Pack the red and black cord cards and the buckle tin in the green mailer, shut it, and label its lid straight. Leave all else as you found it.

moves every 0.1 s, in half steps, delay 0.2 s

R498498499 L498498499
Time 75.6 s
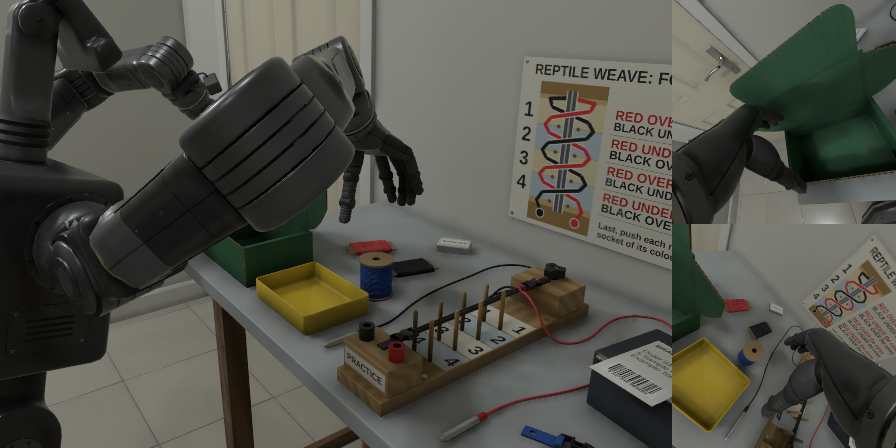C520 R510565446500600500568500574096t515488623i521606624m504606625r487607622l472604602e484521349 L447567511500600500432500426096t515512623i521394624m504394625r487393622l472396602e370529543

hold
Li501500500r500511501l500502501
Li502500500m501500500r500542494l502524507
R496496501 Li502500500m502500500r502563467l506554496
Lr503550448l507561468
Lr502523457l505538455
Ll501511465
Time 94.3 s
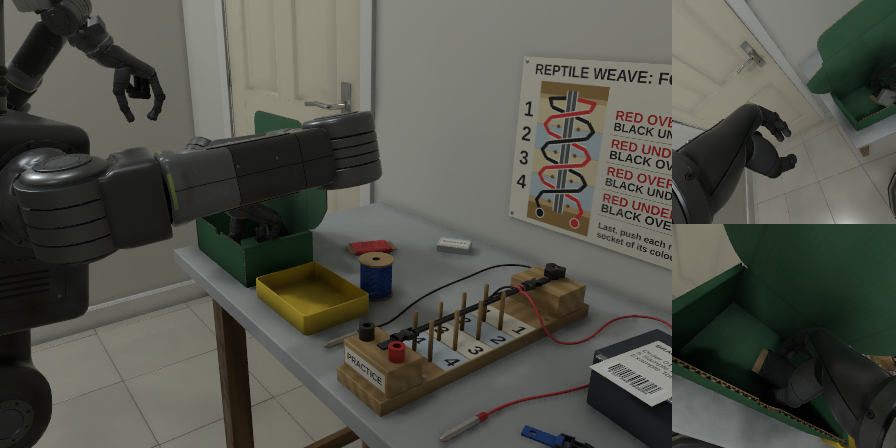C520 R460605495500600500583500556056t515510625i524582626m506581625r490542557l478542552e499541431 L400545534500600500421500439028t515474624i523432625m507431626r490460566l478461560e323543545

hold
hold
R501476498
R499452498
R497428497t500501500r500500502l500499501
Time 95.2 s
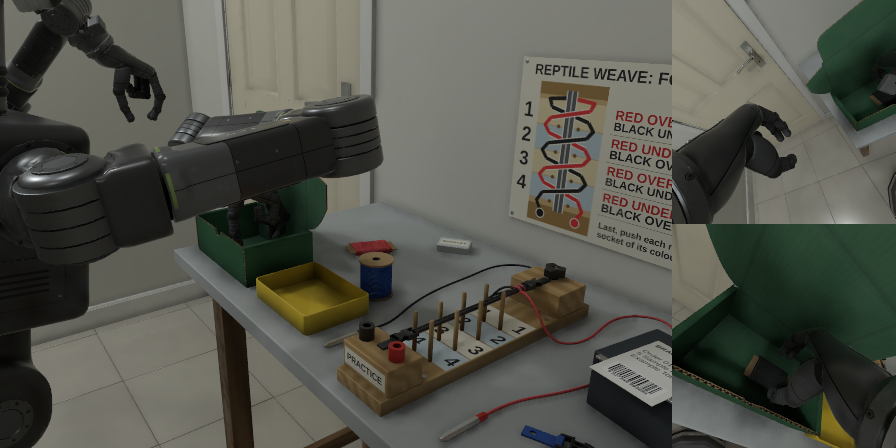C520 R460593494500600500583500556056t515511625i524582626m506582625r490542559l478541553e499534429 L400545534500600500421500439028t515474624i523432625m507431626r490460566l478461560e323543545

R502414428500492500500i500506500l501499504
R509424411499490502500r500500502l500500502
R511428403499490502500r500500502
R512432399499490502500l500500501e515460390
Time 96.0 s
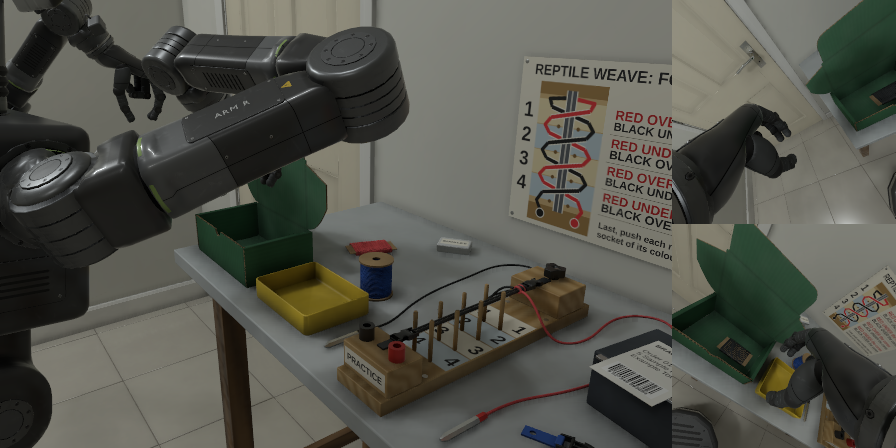C520 R461560467499600501577500564068t515505625i524588626m506588625r490540566l479539560e503516400 L400545534500600500421500439028t515474624i523432625m507431626r490460566l478461560e323543545

R556458441501466504500
R564476466501460504500
R566486486501460504500
R566498502499460504500
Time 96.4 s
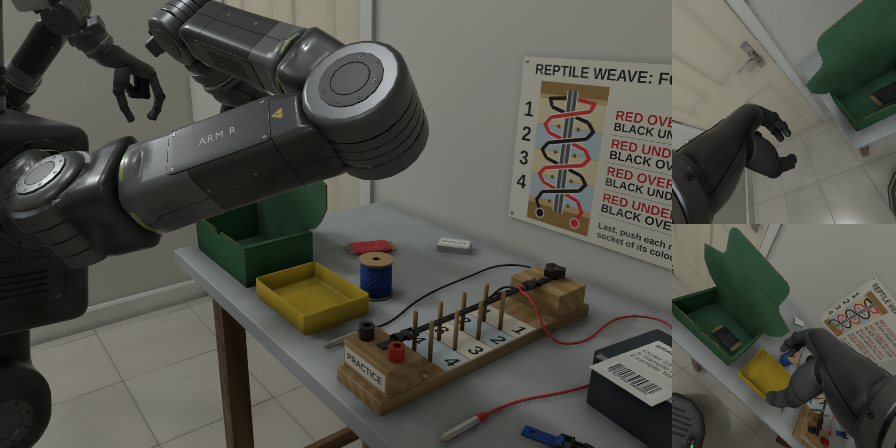C520 R468550451497600501564501576068t515505625i524588626m506588625r490540566l479539560e504522374 L400544534500600500421500439028t515474624i523432625m507431626r490460566l478461560e323543545

R568502511501460504500
R567506515501460502500
R567508515503460503500
R567512519503460503500
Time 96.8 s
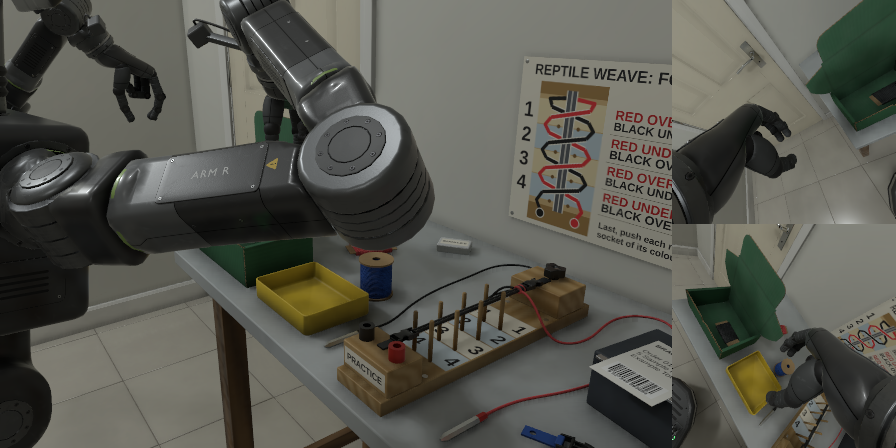C520 R482548451493600500540503591068t515505625i524588626m506588625r490540566l479539560e503532362 L401544534500600500421500439028t515474624i523432625m507431626r490460566l478461560e323543545

R569518528503460503500
R566528546501460502500
R561538563501462502500
R550548579501470502500
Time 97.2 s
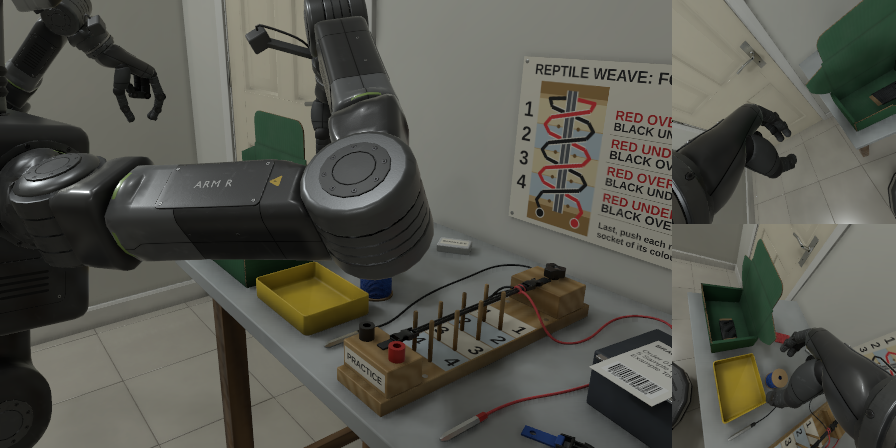C520 R496551455491600500514502599068t515505625i524588626m506588625r490540566l479539560e504537361 L401544534500600500421500439028t515474624i523432625m507431626r490460566l478461560e323543545

R540556586502478501500
R528560591502486501500e515512579
R521562593502488501500e511512584
R519560593502490499500
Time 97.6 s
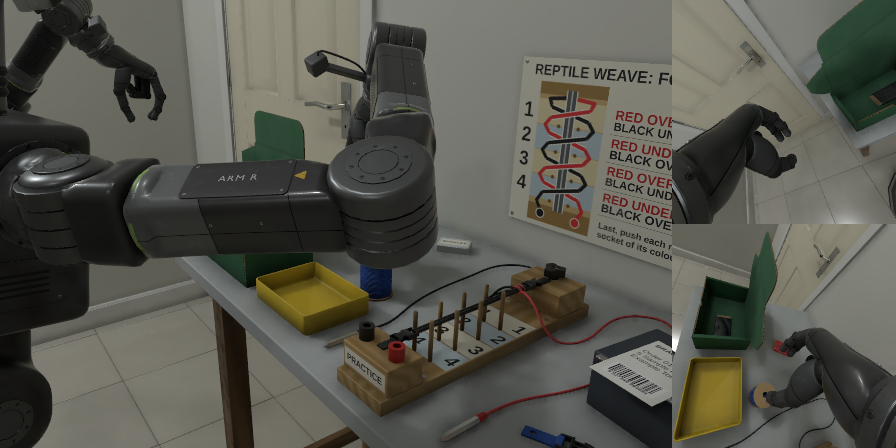C520 R507561470488599498492501600068t515505625i524588626m506588625r490540566l479539560e508540375 L401545534500600500421500439028t515474624i523432625m507431626r490460566l478461560e323543545

R519564595501490498500
R519562595501492498500
R518558590502492501500
R515546573502494499500
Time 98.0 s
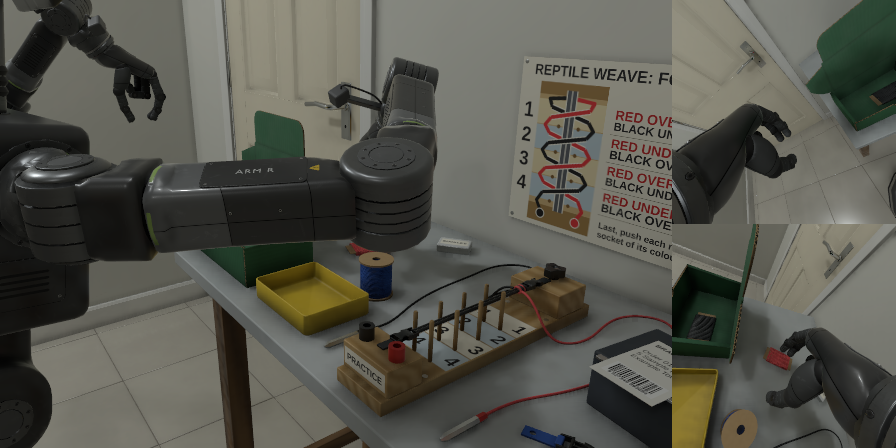C520 R512574489488599497484501599068t515505625i524588626m506588625r490540566l479539560e510544393 L401545534500600500421500439028t515474624i523432625m507431626r490460566l478461560e323543545

R510532553502496499500
R503514526
hold
hold
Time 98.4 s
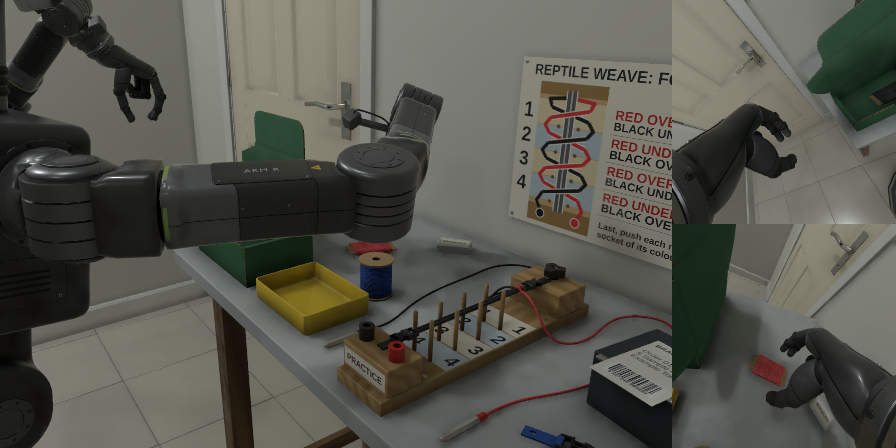C520 R515584504488599497479500598068t515505625i524588626m506588625r490540566l479539560e508548409 L401545534500600500421500439028t515474624i523432625m507431626r490460566l478461560e323543545

hold
hold
hold
R500496500500498500500
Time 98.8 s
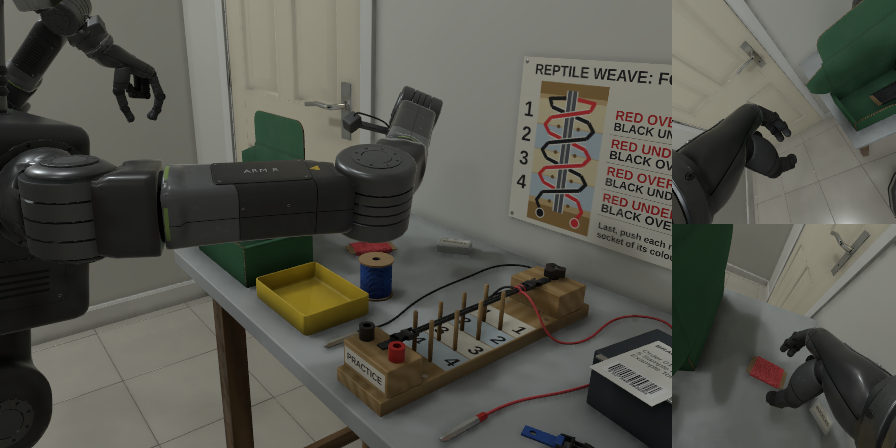C520 R515585505488599497479500598068t515505625i524588626m506588625r490540566l479539560e508549410 L400544534500600500421500439028t515474624i523431625m507431626r490460566l478461560e323543545

hold
R498496499
hold
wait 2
R496516505
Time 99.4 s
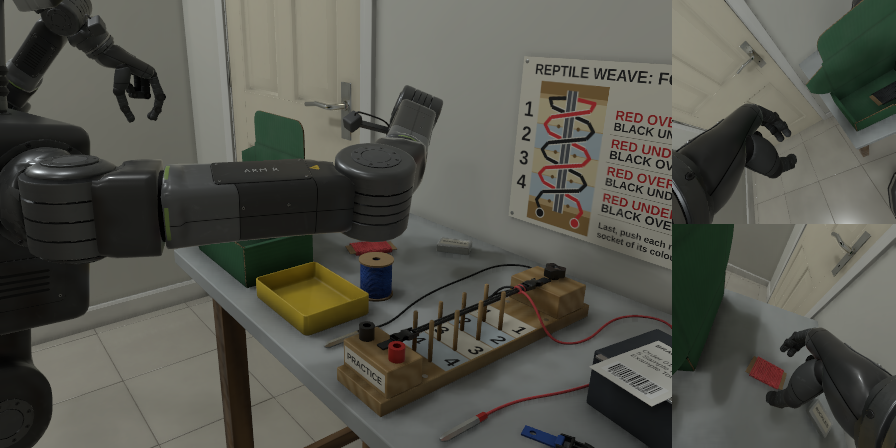C520 R515585505488599497478500598068t515505625i524588626m506588625r490540566l479539560e507549410 L400545534500600500421500439028t515474624i523431625m507431626r490460566l478461560e323543545

R494536513e497510512
R493558519500502500500
R495562517
R495562511
R496550505
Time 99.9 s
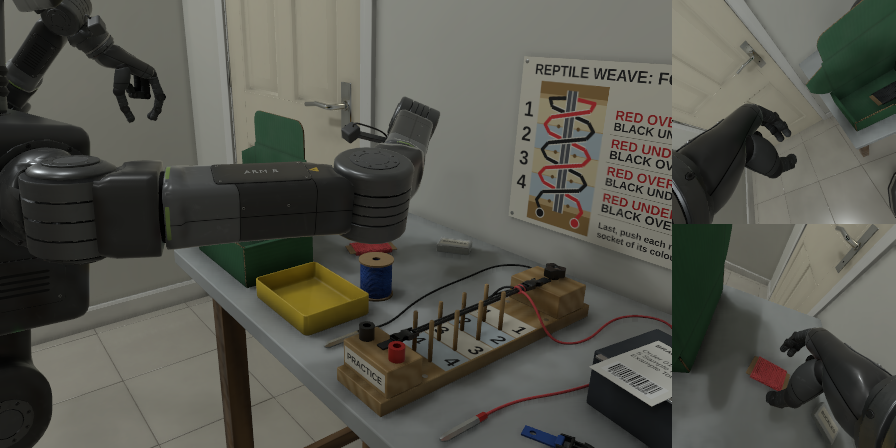C520 R515591508488599497479500598068t515505625i524588626m506588625r490540566l479539560e507551412 L400545534500600500421500439028t515474624i523432625m507431626r490460566l478461560e323543545

R498544499
R498538499
R501522498
hold
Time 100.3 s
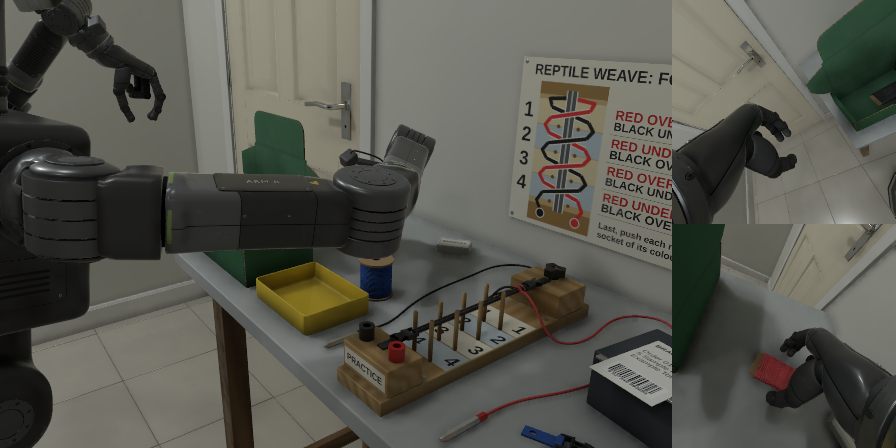C520 R514603510488599497479500598068t515505625i524588626m506588625r490540566l479539560e506556414 L400545534500600500421500439028t515474624i523432625m507431626r490460566l478461560e323543545

hold
R499498498t500502500i500498500m500497500
Rt500504500i500496500m500495500
Ri500496500m500495500
Rt500503500i500496500m500495500
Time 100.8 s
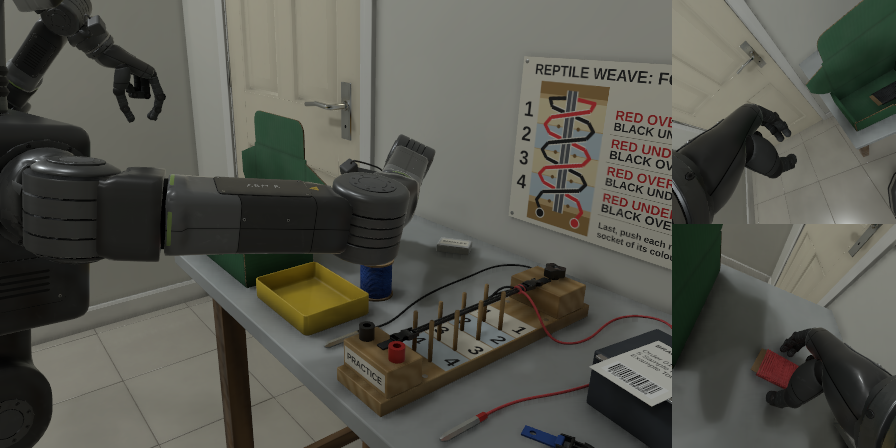C520 R514606510488599497479500598066t515506625i524587626m506587625r490540566l479539560e506558414 L400545534500600500421500439028t515474624i523432625m507431626r490460566l478461560e323543545

Rt500503500i500495500m500495500
Rt500503500i500495500m500495500
Rt500504500i500495500m500495500
Rt500504500i500495500m500495500
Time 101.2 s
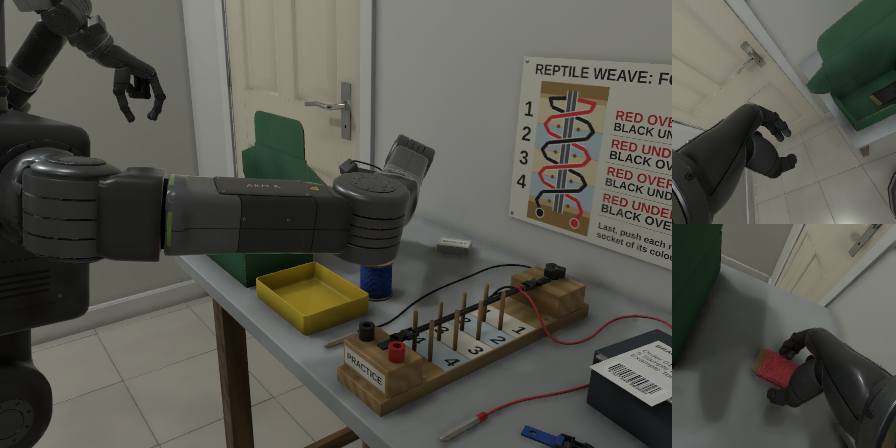C520 R514606510488599497479500598056t515510625i524581626m506581625r490540566l479539560e506558413 L400545534500600500421500439028t515474624i523432625m507431626r490460566l478461560e323543545

Rt500504500i500495500m500495500
Rt500504500i500495500m500495500
Rt500500499i500499500m500499500
Rt500506499i500498499m500498499r500500499l500500499
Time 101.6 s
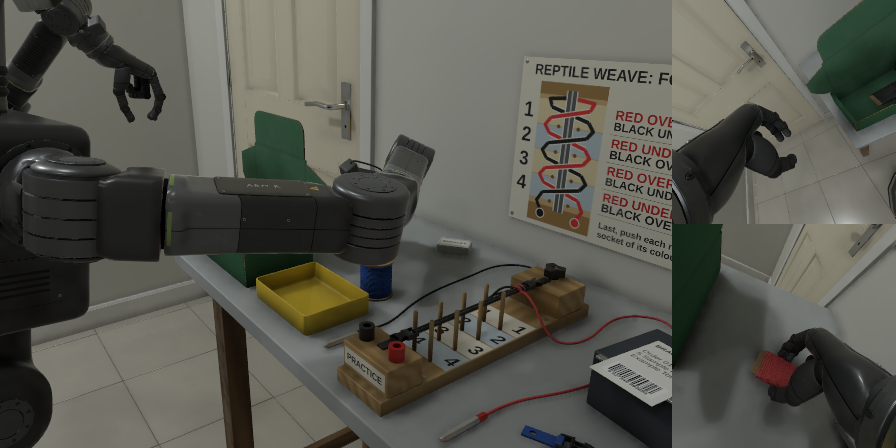C520 R514606510488599497479500598047t515513625i524576626m506576625r490540566l479539560e506558413 L400545534500600500421500439028t515474624i523432625m507431626r490460566l478461560e323543545

Rt501512499i500496499m500496499r500500497l501500497
Rt501516498i499493499m500494498
Rr500500497l501501497
Rt501515498i499491499m500492498r500500497l501500497
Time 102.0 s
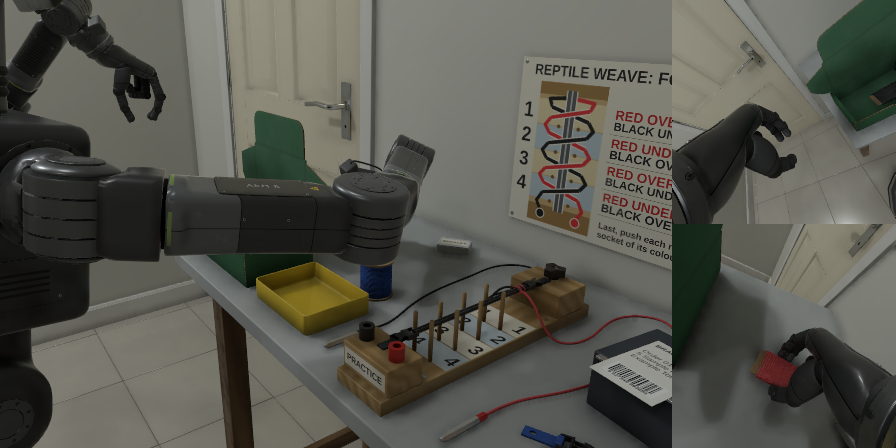C520 R514606510488599497479500598045t515515624i524575625m506575625r490540564l479539557e506558413 L400545534500600500421500439028t515474624i523432625m507431626r490460566l478461560e323543545

hold
Rr500500497l500500498
hold
Rr500500497l500500498
R499486498
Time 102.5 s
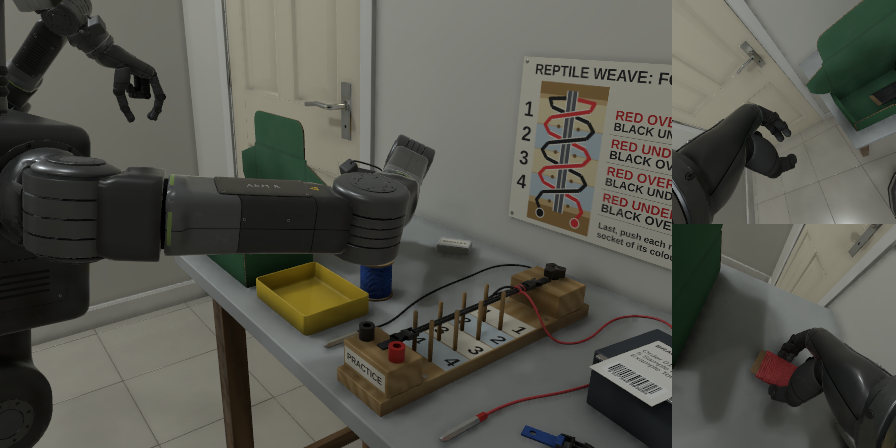C520 R514606510488599497479500598045t515515624i524575625m506575625r491540560l479539554e506558413 L400545534500600500421500439028t515474624i523432625m507431626r490460566l478461560e323543545

R499464498t500515498r499501498l500501498
R499442498e504470501
R498428493e504462499
R497420482500502500500t501515498r500501499l500501499e506462485
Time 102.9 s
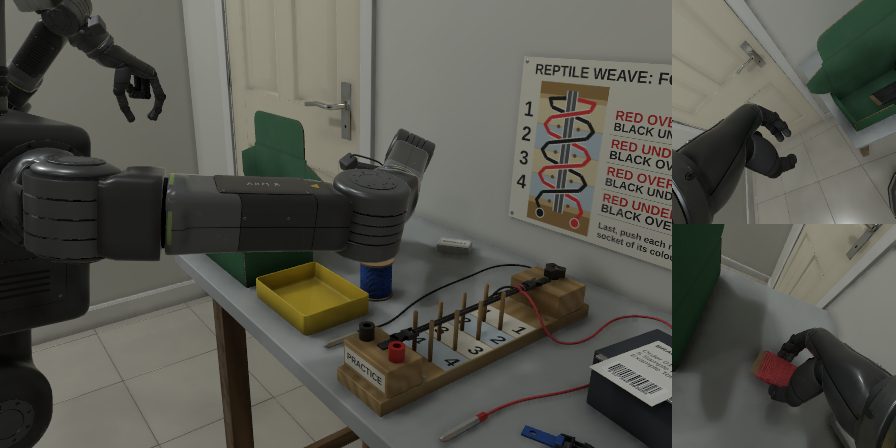C520 R514602510488599497479500598045t515515624i524575625m506575625r490541557l479540552e506557413 L401545534500600500421500439028t515474624i523432625m507431626r490460566l478461560e323543545

R492410469500504500500e509460469
R490406456500508500500e512458458
R489400445500508500500r500502499l500501500e510456449
R486400440500510500500
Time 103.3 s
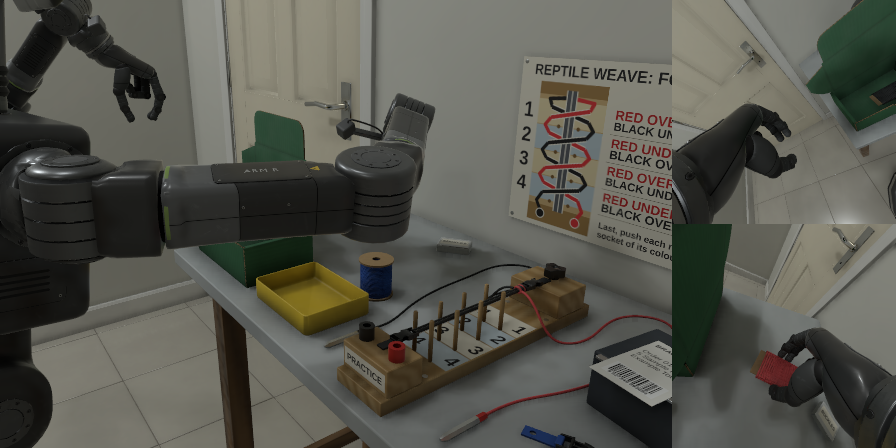C520 R513583504488599498482500598045t515515624i524574625m506575625r490542556l478541551e508547407 L400545534500600500421500439028t515474624i523432625m507431626r490460566l478461560e323543545

R484398439500510500500
R484400439499510502500
R486398440499510502500
R480400440500514500500e496456455
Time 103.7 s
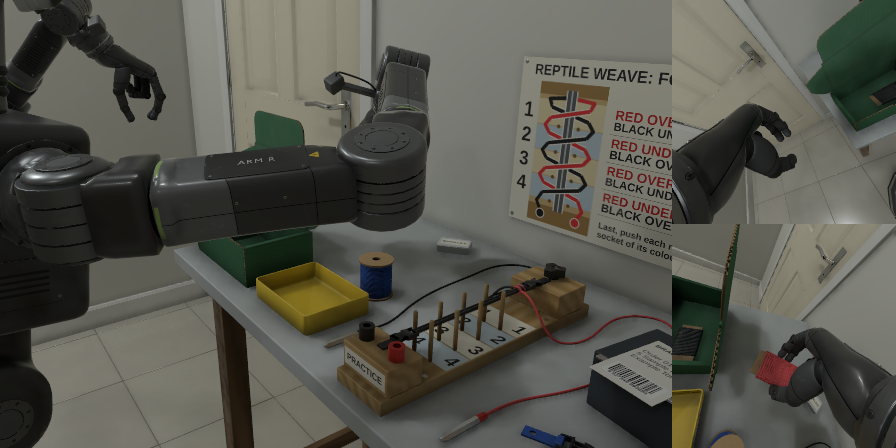C520 R510565494489599499488500599045t515515624i524574625m506575625r490543556l478542551e509541399 L401544534500600500421500439028t515474624i523432625m507431626r490460566l478461560e323543545

R469404441498518499500
R454412443498526499500
R444424449499534502500
R435442457499538502500
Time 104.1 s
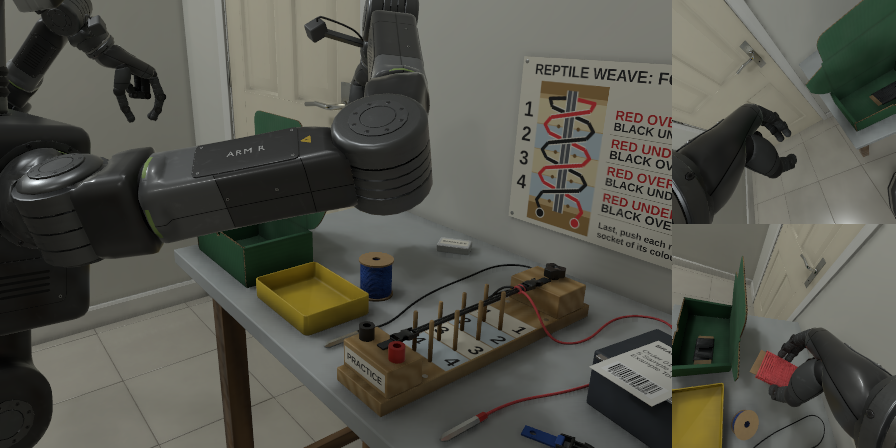C520 R505546482488599500499500600045t515515624i524574625m506575625r490543556l478542551e509532389 L401545534500600500421500439028t515474624i523432625m507431626r490460566l478461560e323543545

R433458466500540500500
R432470475500540500500
R432476476500540500500e489464488
R431478478499540502500
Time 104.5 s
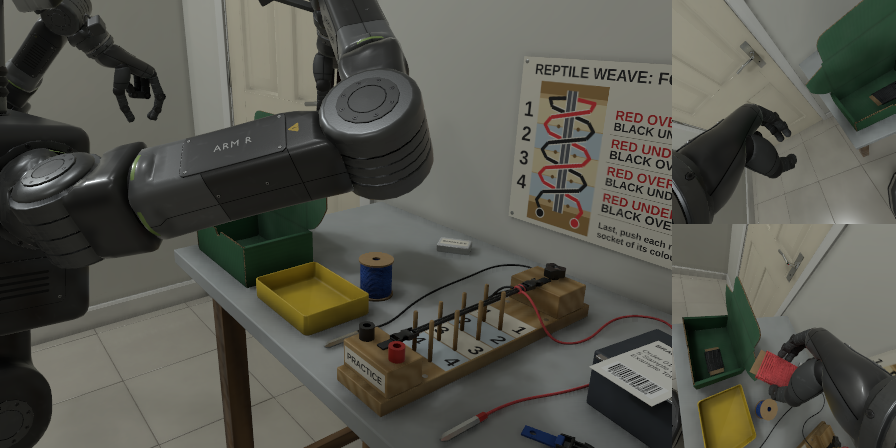C520 R491535474489599504529499596045t515515624i524574625m506575625r490543556l478542551e506525382 L401544534500600500421500439028t515474624i523432625m507431626r490460566l478461560e323543545

R431480478499540502500
R432488483500540500500
R432500489500540500500
R432522504498538499500
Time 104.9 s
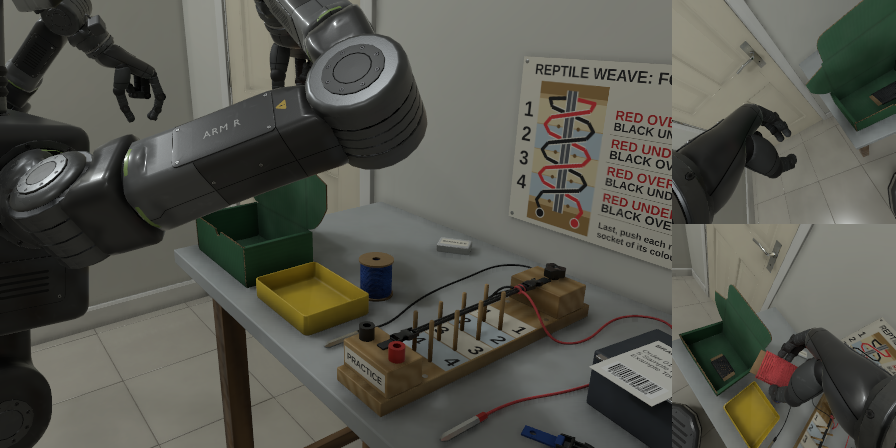C520 R479532471490599507551500586045t515515624i524574625m506575625r490543556l478542551e504519382 L401544534500600500421500439028t515474624i523432625m507431626r490460566l478461560e323543545

R434548519498536501500
R447572533499530502500e488476565
R461588543500522500500t502515498
R472596548500516500500
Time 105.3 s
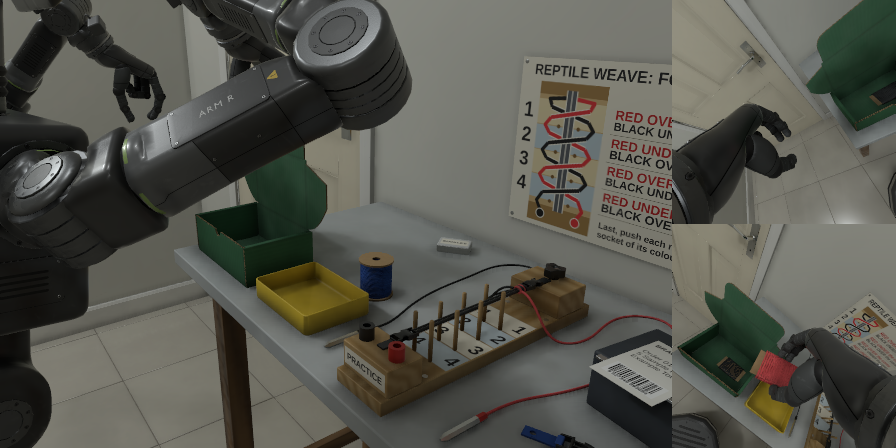C520 R465540474492599509573500568045t515515624i524574625m506575625r490543556l478542551e501510394 L400545534500600500421500439028t515474624i523432625m507431626r490460566l478461560e323543545

R477600552500512500500
R479598552502510501500
R478594550502510501500e493528577
R480584542502510501500e486524571
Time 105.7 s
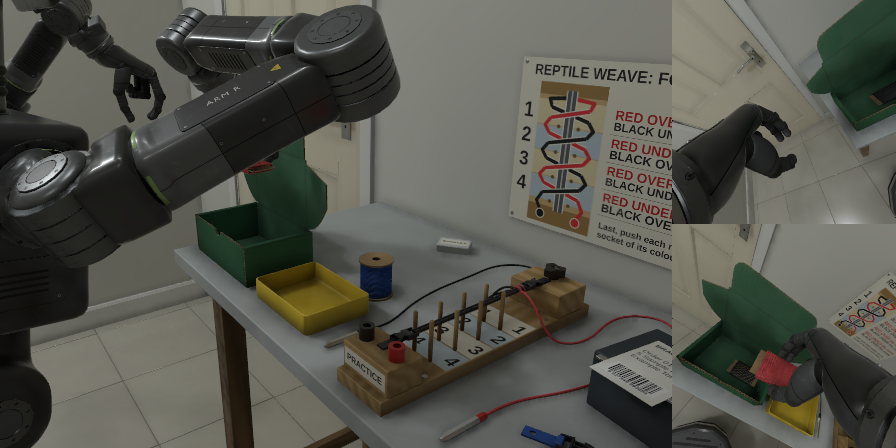C520 R461558483493599509579500561045t516515624i524574625m506575625r490543556l478542551e501512405 L400545534500600500421500439028t515474624i523431625m507431626r490460566l478461560e323543545

R485564531500508500500
R493540519
R498514508
hold
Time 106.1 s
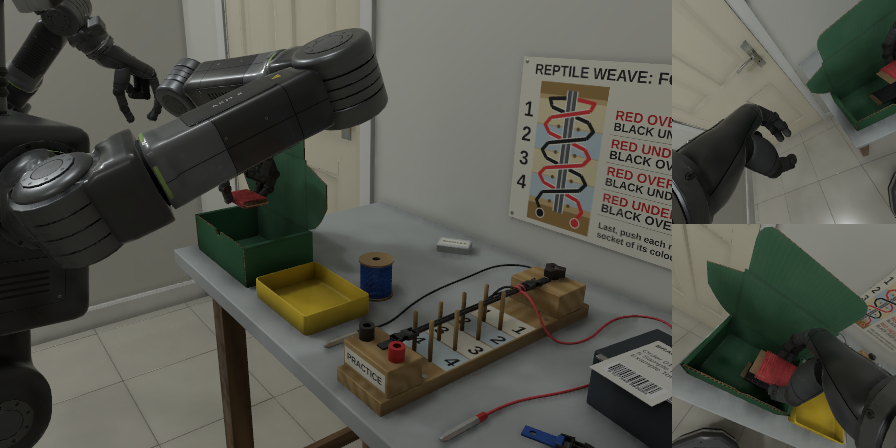C520 R457574492493599509583500556045t516515624i524574625m506575625r490543556l478542551e499517420 L400545534500600500421500439028t515474624i523432625m507431626r490460566l478461560e323543545

hold
hold
R504514501502500501500
R510534503
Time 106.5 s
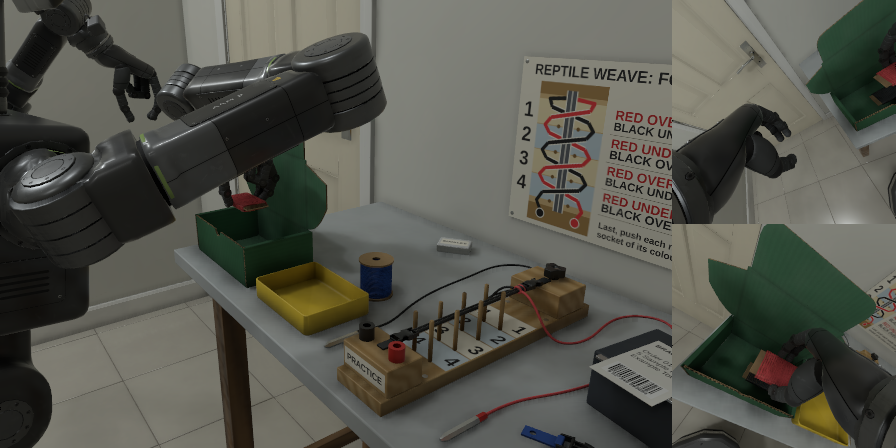C520 R457575492493599510583500556045t516515624i524574625m506575625r490543556l478542551e498518421 L400544534500600500421500439028t515474624i523432625m507431626r490460566l478461560e323543545

R513556504
R517568507
R513574506e507542512
R508570502e505536512
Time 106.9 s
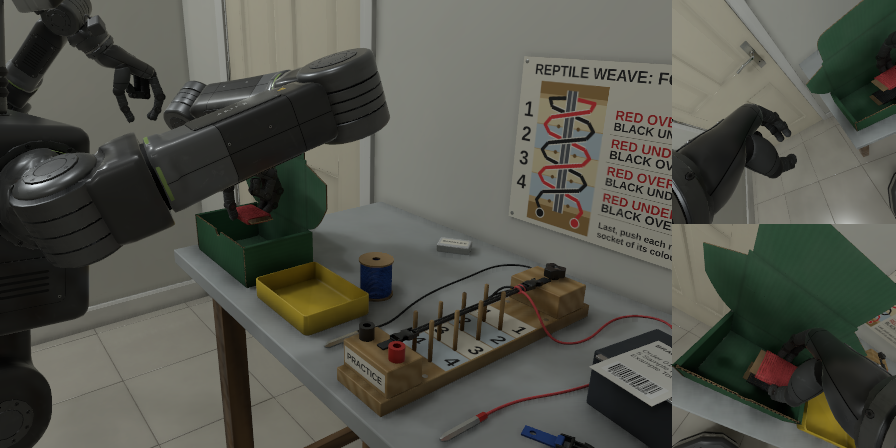C520 R459583493493599510583500556045t516515624i524574625m506575625r490543556l478542551e500522422 L400545534500600500421500439028t515474624i523432625m507431626r490460566l478461560e323543545

R502558501e503530511
R501546498e501528511
R501534498e500522508
R501528498t500512499i500494499m500495499e500518506
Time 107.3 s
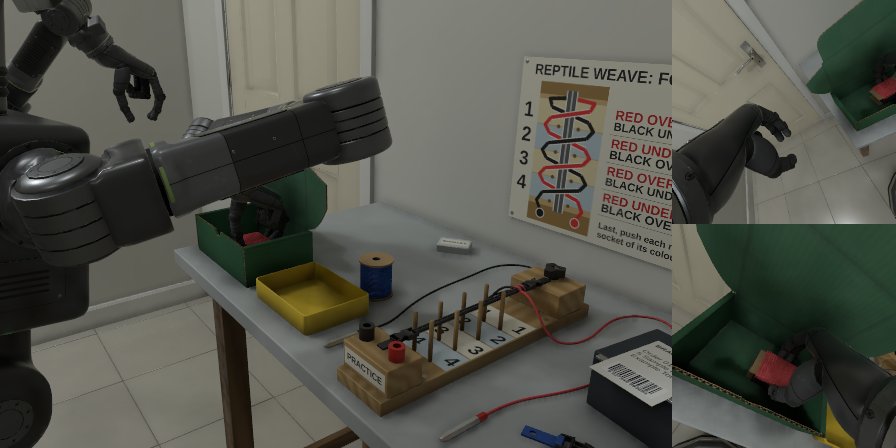C520 R460597495493599510583500556045t516515624i524574625m506575625r490543556l478542551e501530424 L400545534500600500421500439028t515474624i523432625m507431626r490460566l478461560e323543545

R501514498t500504500i500498500m500498500
Rt500499500i500501500m500501500
Rt500499500i500502500m500501500
Rt500499500i500502500m500502500
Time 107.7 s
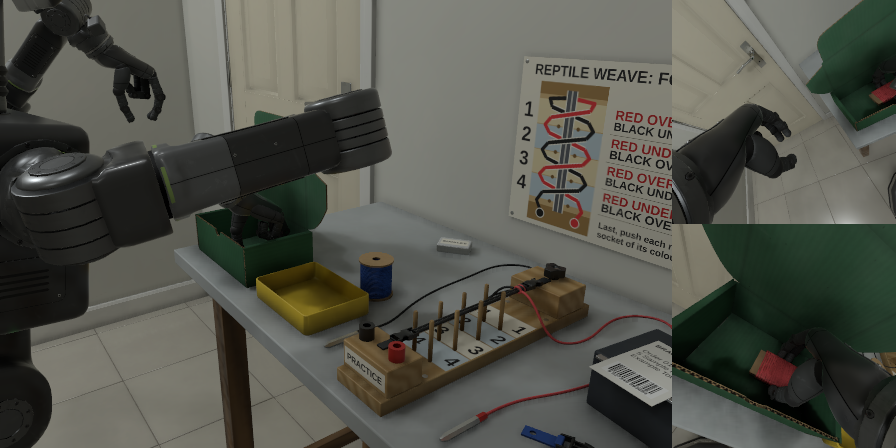C520 R460602495493599510583500556047t516513625i524575626m506575625r490543556l478542551e501533426 L400545534500600500421500439028t515474624i523432625m507431626r490460566l478461560e323543545

Rt500498500i500502500m500502500
Rt500496500i500503500m500504500
Rt500497500m500503500
Rt500501500i500504500m500503500r500498504l501498502
Rl500499503
Rr500498507l501498506
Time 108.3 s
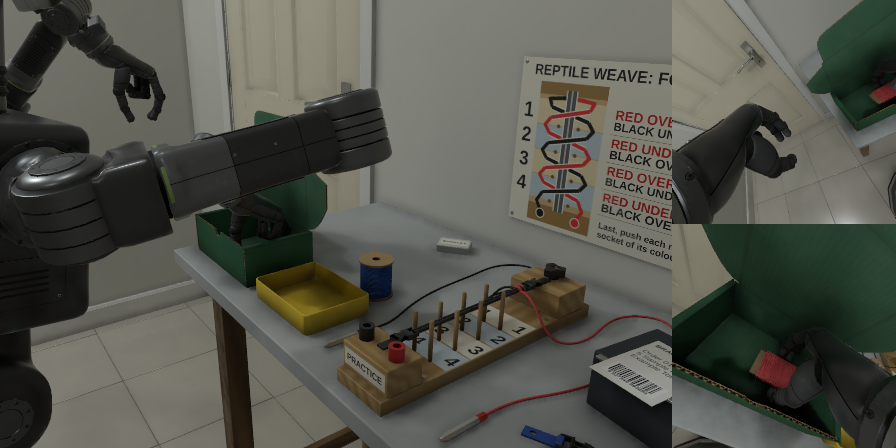C520 R460602495493599510583500556055t516510625i524579626m507580625r490543556l478542551e501533426 L400545534500600500421500439028t515474624i523432625m507431626r490460566l478461560e323543545

Rr500500504l500499504
Rr500500502
Rr500500502l500500502
hold
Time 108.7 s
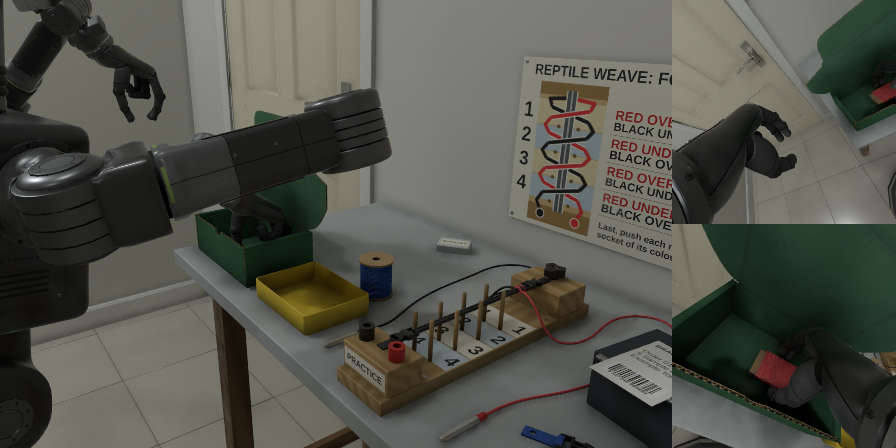C520 R460602495493599510583500556054t516512625i524582626m507581625r490541563l478539557e501533426 L400545534500600500421500439028t515474624i523432625m507431626r490460566l478461560e323543545

Rr500500502
R499486498r500500502l500500501
R499466496
R499438496l501500501
R496418493e494452486
R490402485t499496500i500504500m500504500e490442483
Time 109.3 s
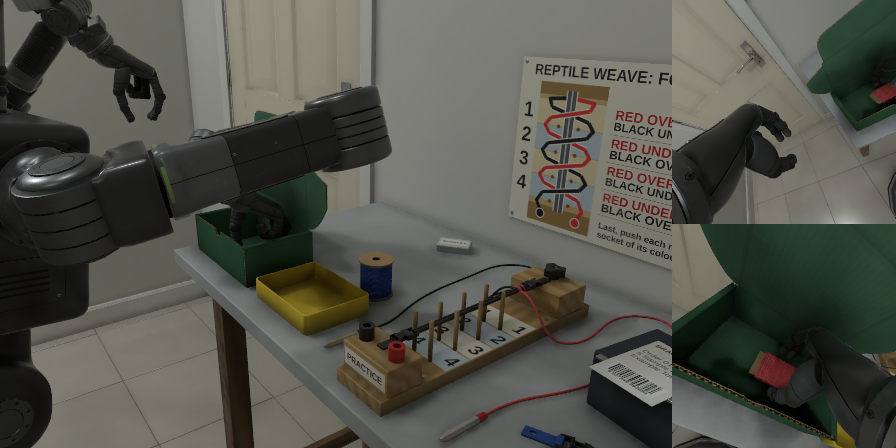C520 R460599494493599510583500556054t516512625i524582626m507581625r490541565l478539559e501532425 L400545534500600500421500439028t515474624i523432625m507431626r490460566l478461560e323543545

R482396474e491440479
R480394461498498499500e493440467
R480396446499494498500t500499500e494440455
R481402434499492498500
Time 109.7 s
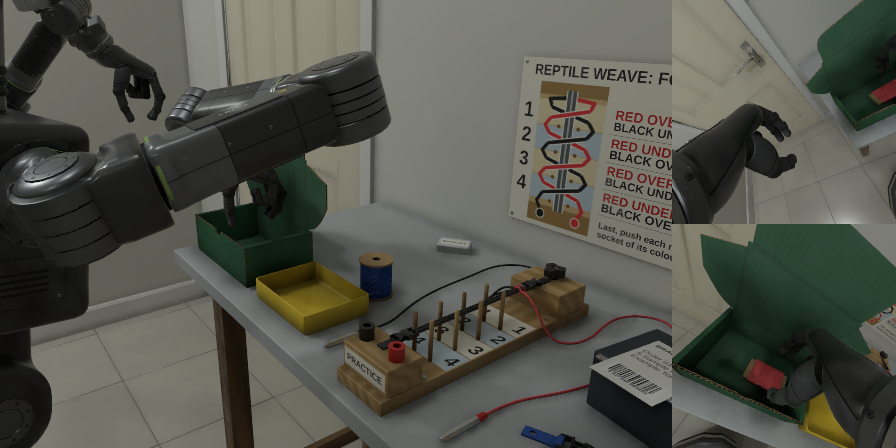C520 R458578491493599510583500556061t515509625i524585626m507584625r490541566l479539559e499518419 L400544534500600500421500439028t515474624i523432625m507431626r490460566l478461560e323543545

R482402431499492498500
R480402430496492499500
R480402432496490499500
R484406433497490497500
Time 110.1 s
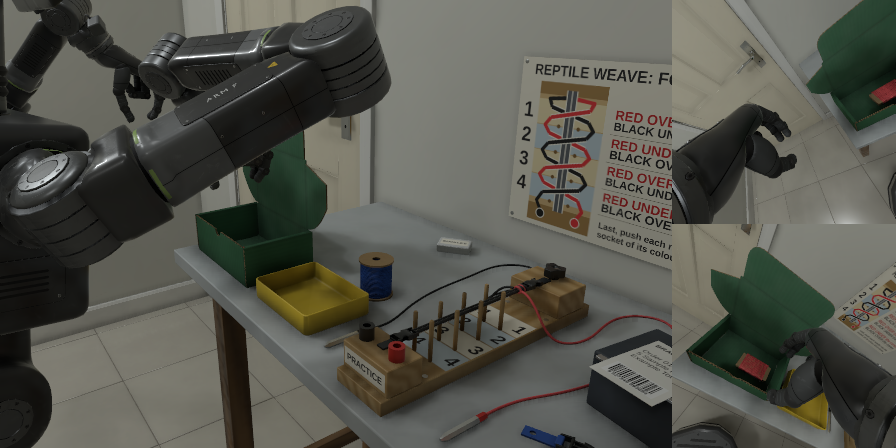C520 R454561480494599510580499560062t515508625i524585626m507585625r490541566l479539559e499511411 L400545534500600500421500439028t515474624i523432625m507431626r490460566l478461560e323543545

R494408434497490497500e489468435
R517424449497488497500
R549454472497486497500
R577492501495484496500
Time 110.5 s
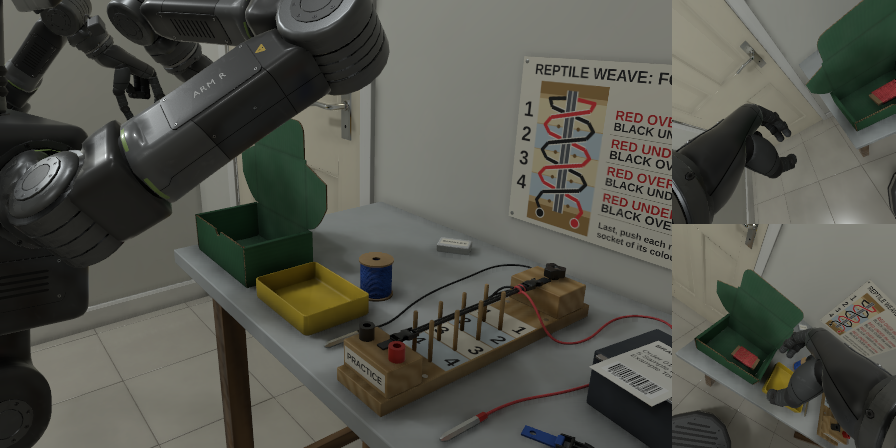C520 R451542467496600508576498565062t515508625i524585626m507585625r490541566l479539559e497503399 L400545534500600500421500439028t515474624i523432625m507431626r490460566l478461560e323543545

R593524522495486496500
R600542537497488497500
R599548541499488496500e524558480
R596550542499488496500e518548482
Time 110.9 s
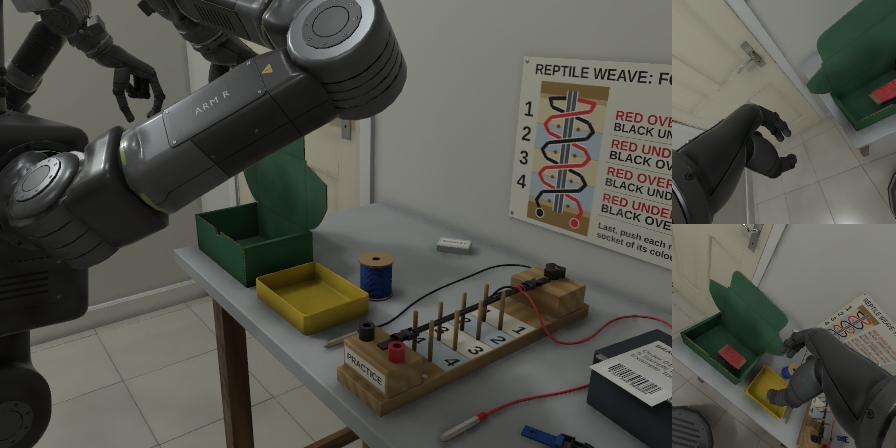C520 R464538466497600504569499572062t515508625i524586626m507585625r490541566l479539559e501510390 L400544534500600500421500439028t515474624i523432625m507431626r490460566l478461560e323543545

R596550542497488495500e516546486
R596550542499490496500
R596550544499490496500
R598550542499488496500
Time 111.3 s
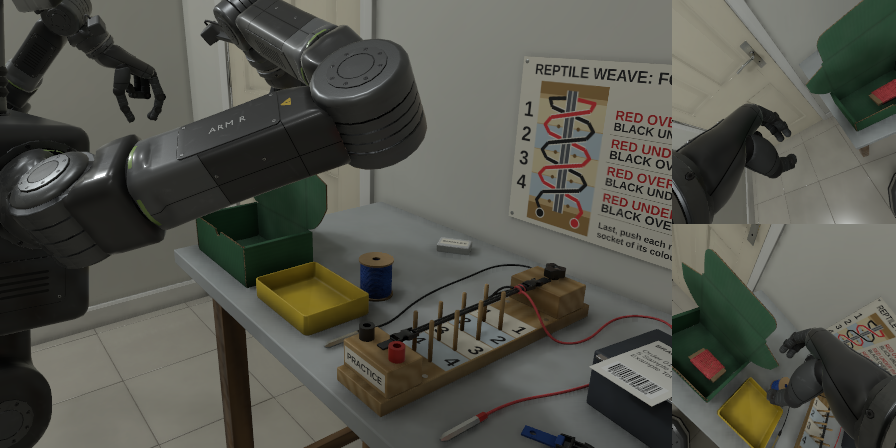C520 R484549474499600502562499578062t515508625i524585626m507585625r490541566l479539559e506521386 L400545534500600500421500439028t515474624i523432625m507431626r490460566l478461560e323543545

R596550542499488496500
R598550542499488496500e506526514
R596550544499488496500
R596548544499490496500
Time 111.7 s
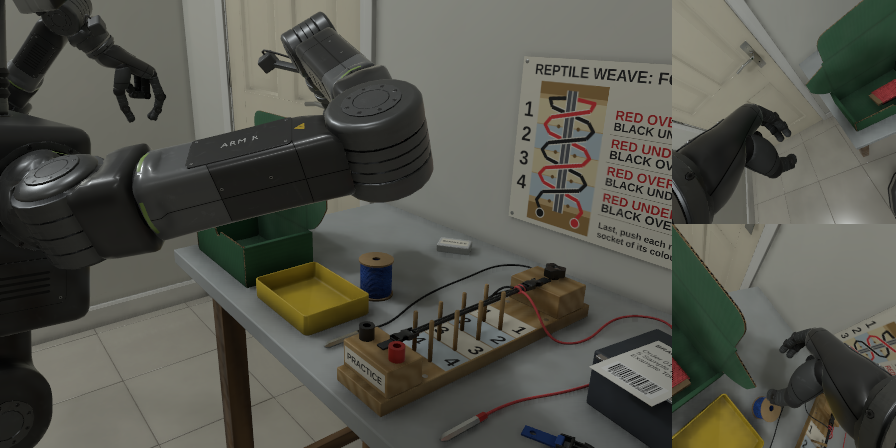C520 R504559483501600500556499583062t515508625i524586626m507585625r490541566l479539559e508529387 L401545534500600500421500439028t515474624i523432625m507431626r490460566l478461560e323543545

R596550544499490496500
R596548544499488496500
R598550544499488496500
R596548544500488494500e496520559
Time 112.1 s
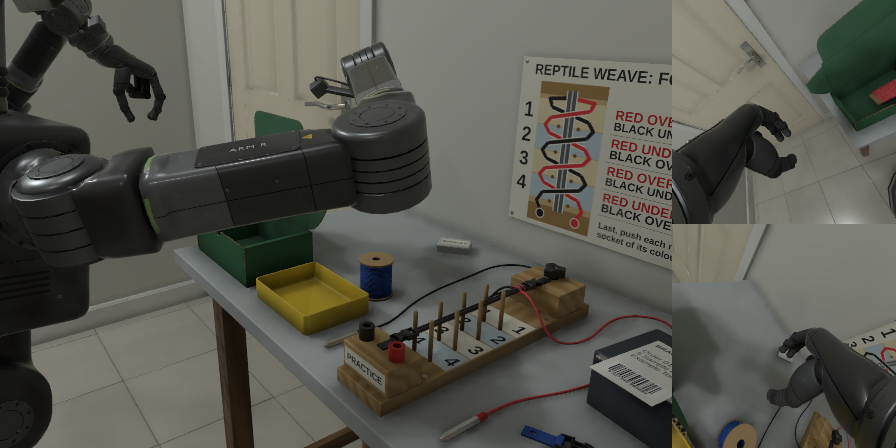C520 R524569491503600498549500587062t515508625i524585626m507585625r490541566l479539559e509534393 L401545534500600500421500439028t515474624i523432625m507431626r490460566l478461560e323543545

R591548545500488494500
R581540538499490496500
R562534530501494498500
R540518520501496496500
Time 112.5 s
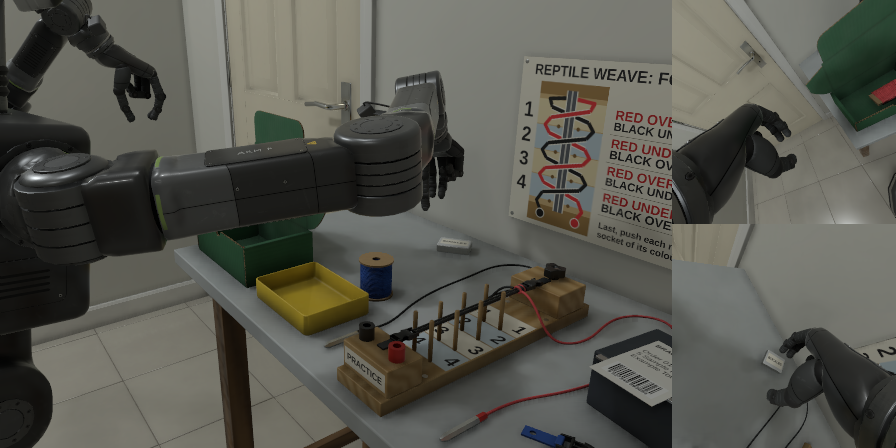C520 R544579500506600497541500591062t515508625i524585626m507585625r490541566l479539559e508539405 L401544534500600500421500439028t515474624i523432625m507431626r490460566l478461560e323543545

hold
R501498502
hold
hold
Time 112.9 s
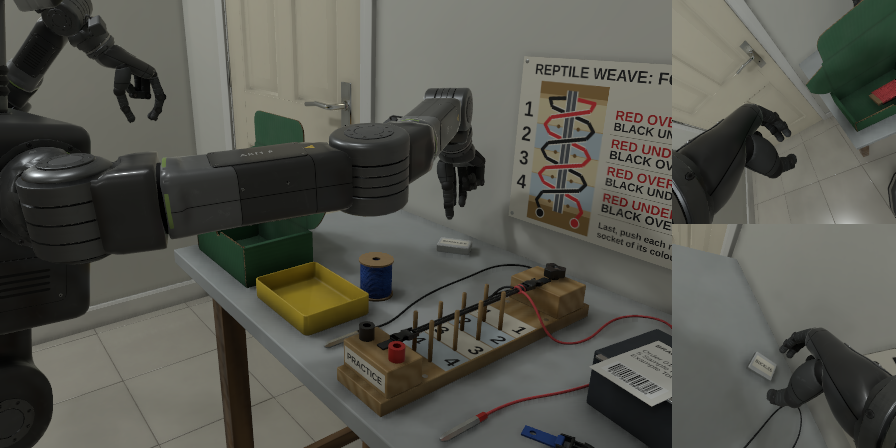C520 R553584504508600497538500592062t515508625i524585626m507585625r490541566l479539559e507542414 L401545534500600500421500439028t515474624i523431625m507431626r490460566l478461560e323543545

hold
hold
R500516508
R503536518
